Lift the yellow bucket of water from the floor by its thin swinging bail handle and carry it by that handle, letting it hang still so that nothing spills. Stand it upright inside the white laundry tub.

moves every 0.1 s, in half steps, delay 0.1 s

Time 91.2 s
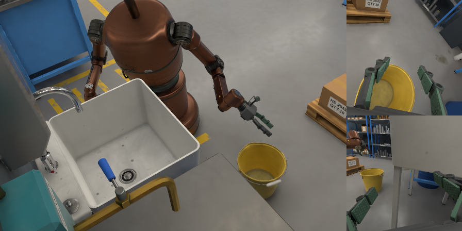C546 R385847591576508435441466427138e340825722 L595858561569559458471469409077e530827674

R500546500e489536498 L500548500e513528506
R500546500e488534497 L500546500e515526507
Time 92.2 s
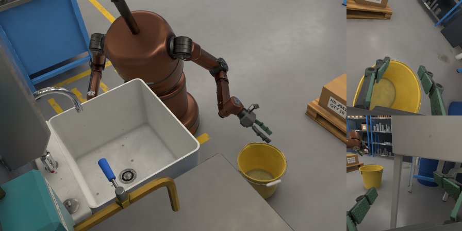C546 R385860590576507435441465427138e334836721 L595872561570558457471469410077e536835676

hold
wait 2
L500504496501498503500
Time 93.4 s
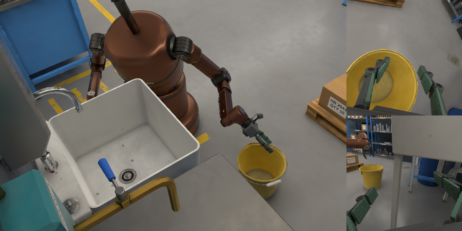C546 R385861590576507435441465427138e334836721 L595880550564570468489468406077e538841655

L486558406510472532500e486514342
L483560404510474532500
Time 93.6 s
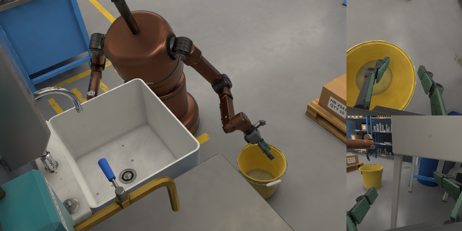C546 R385861590576507435441465427138e334836721 L594886541558578477502470405077e538843642

L482556406510476532500
L483550418508478529500
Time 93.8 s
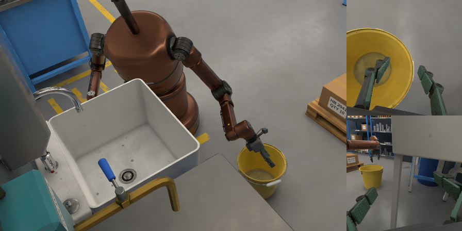C546 R385861590576507435441465427138e334836721 L592892532551584484513474404077e536844628

L486540432507480523500
L489528453505486515500
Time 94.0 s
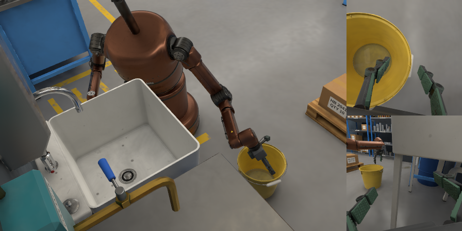C546 R385861590576507435441465427138e334836721 L591897524544589490523479405077e535843615

L493518470502492508500
L498508485500496504500
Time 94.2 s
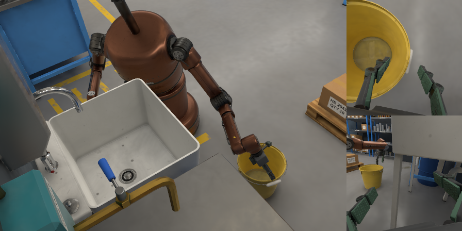C546 R385861590576507435441465427138e334836721 L590900519539592495529482406077e534840606

hold
hold
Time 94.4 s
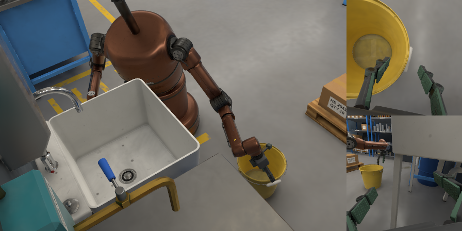C546 R385861590576507435441465427138e334836721 L589901517538593496531483406077e533840603

hold
L504514500
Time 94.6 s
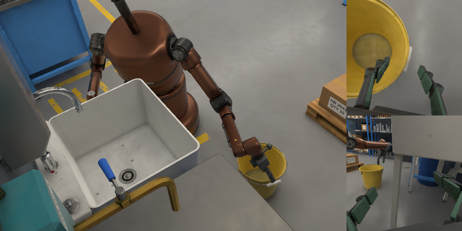C546 R385861590576507435441465427138e334836721 L590901517537593495531483406077e533840603

L511532502500502500500
L519558503
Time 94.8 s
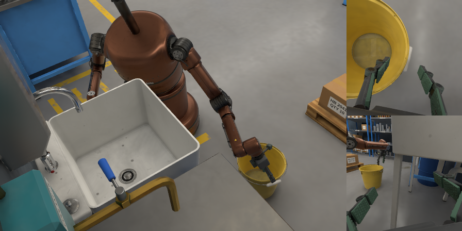C546 R385861590576507435441465427138e334836721 L590901517537593495531483406077e533840603

L528576504
L533588504
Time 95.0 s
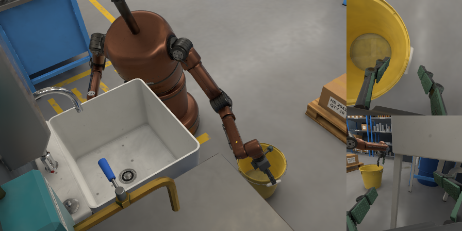C546 R385861590576507435441465427138e334836721 L592907517537593495530483406077e533839602

L533590504
L526578507
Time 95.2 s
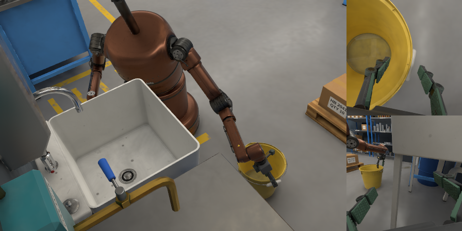C546 R385861590576507435441465427138e334836721 L594914517537593495530483406077e533838600

L519562512
L511538516501500498500
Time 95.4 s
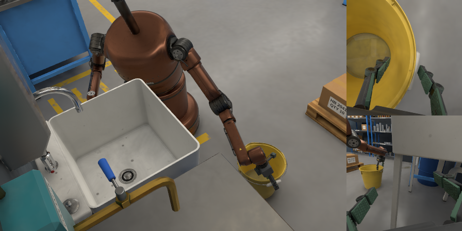C546 R385861590576507435441465427138e334836721 L597923518537593495530483406077e532837596

L503522518503500499500
L498508518506500502500
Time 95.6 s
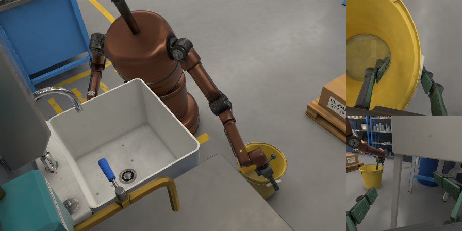C546 R385861590576507435441465427138e334836721 L598926520537593496530484406077e531837595

L495498516506500502500
L494484517506500502500
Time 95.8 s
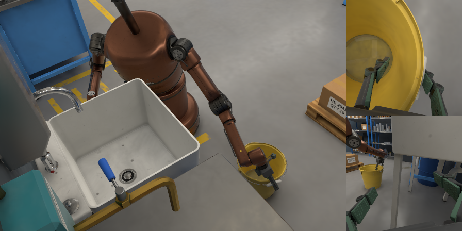C546 R385861590576507435441465427138e334836721 L598927521537593497530485406078e531837595

L493468519
L494448520502500501500e509514541
